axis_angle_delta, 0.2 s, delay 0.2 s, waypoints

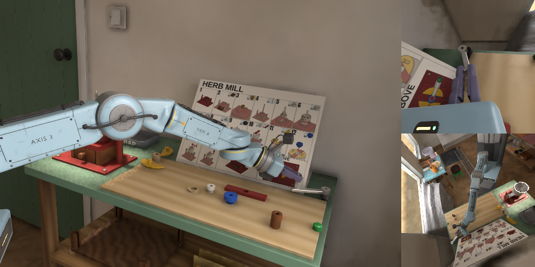R 915 68 68, 85 -36 -39, -40 -91 -4, 7. Base. Camera 410 -625 429, 29 91 -30, 96 -28 7

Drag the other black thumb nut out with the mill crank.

position: -0.3 -0.3 0.2; rotation: -0.32 0.81 0.49 0.8; gripper: 0.0
base: 0.0 0.0 0.0
